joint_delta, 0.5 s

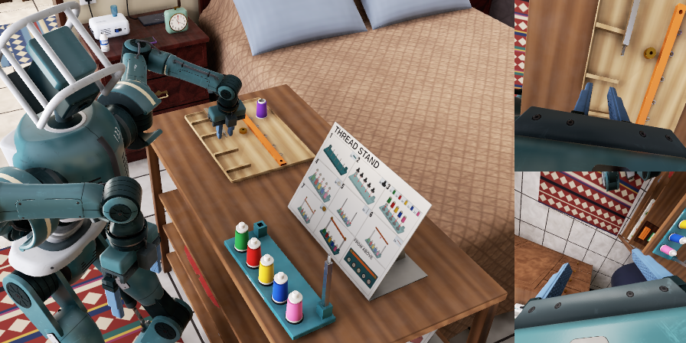R joints -21 137 34 99 -46 87 -149, 415 -290 368, 0 0 -100, 0 100 0, 110. L joints 85 127 -101 118 73 -87 -46, 117 590 101, -22 18 -96, 62 78 1, 28. Torso joints 369. Base. Camera 953 -899 1220, -35 72 -60, 90 43 0

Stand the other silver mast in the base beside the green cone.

R501502503493503508498500 L442505488350413539375500 T495
